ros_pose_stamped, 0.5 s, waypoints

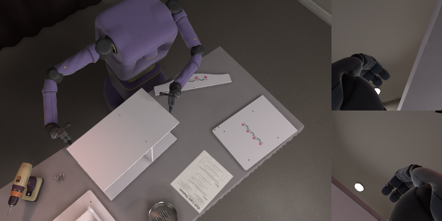R 511 -699 240, 99 12 1, -1 0 100, 48, tips 17 8 106, 26 72 107, 7 72 107. L 666 -176 232, 74 -67 -1, -1 0 -100, 71, tips 16 3 106, 26 -84 106, 7 -84 106. Camera 1208 -666 1641, -34 29 -89, 61 79 2
right_pose: {position: {x: 0.5115, y: -0.6986, z: 0.2405}, orientation: {x: 0.464, y: 0.527, z: 0.532, w: 0.473}}
right_gripper: {position: 0.0483}
right_thumb: {thumb_x: 0.0167, thumb_y: 0.0079, thumb_z: 0.1057}
right_index: {index_x: 0.0263, index_y: 0.0718, index_z: 0.1066}
right_middle: {middle_x: 0.0072, middle_y: 0.0718, middle_z: 0.1066}
left_pose: {position: {x: 0.6657, y: -0.1755, z: 0.2316}, orientation: {x: -0.289, y: 0.649, z: -0.645, w: 0.283}}
left_gripper: {position: 0.0709}
left_thumb: {thumb_x: 0.0163, thumb_y: 0.0028, thumb_z: 0.1055}
left_index: {index_x: 0.0263, index_y: -0.0837, index_z: 0.1063}
left_middle: {middle_x: 0.0072, middle_y: -0.0837, middle_z: 0.1063}

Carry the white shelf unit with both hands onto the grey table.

right_pose: {position: {x: 0.5645, y: -0.6931, z: 0.2412}, orientation: {x: 0.467, y: 0.525, z: 0.531, w: 0.474}}
right_gripper: {position: 0.0315}
right_thumb: {thumb_x: 0.0168, thumb_y: 0.0147, thumb_z: 0.1058}
right_index: {index_x: 0.0263, index_y: 0.0618, index_z: 0.1066}
right_middle: {middle_x: 0.0072, middle_y: 0.0618, middle_z: 0.1066}
left_pose: {position: {x: 0.6926, y: -0.2183, z: 0.2334}, orientation: {x: -0.289, y: 0.649, z: -0.645, w: 0.283}}
left_gripper: {position: 0.0512}
left_thumb: {thumb_x: 0.0165, thumb_y: -0.0066, thumb_z: 0.1055}
left_index: {index_x: 0.0263, index_y: -0.0735, index_z: 0.1063}
left_middle: {middle_x: 0.0072, middle_y: -0.0735, middle_z: 0.1063}
